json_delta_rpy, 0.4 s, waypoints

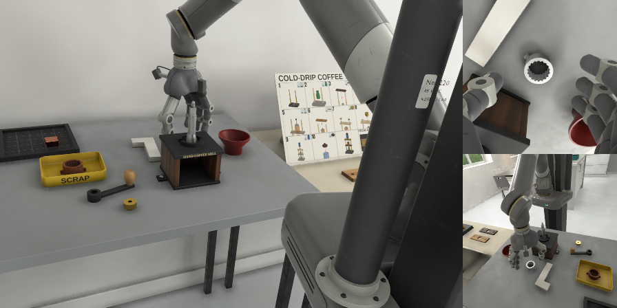R 621 305 69, 2 -2 -100, 72 -69 3, 94, tips 0 -60 176, 30 57 178, 0 58 178, -30 57 178. Camera -400 409 491, 88 -21 -43, -19 -98 9

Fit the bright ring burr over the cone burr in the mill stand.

{"arm": {"position": {"x": -0.9, "y": 0.5, "z": -10.9}, "rotation": {"roll": 0.0, "pitch": -0.1, "yaw": 0.2}, "grip": 0.49, "thumb": {"thumb_x": 0.0, "thumb_y": 12.0, "thumb_z": 0.0}, "index": {"index_x": 0.0, "index_y": -12.0, "index_z": 0.0}, "middle": {"middle_x": 0.0, "middle_y": -12.0, "middle_z": 0.0}, "ring": {"ring_x": 0.0, "ring_y": -12.0, "ring_z": 0.0}}}
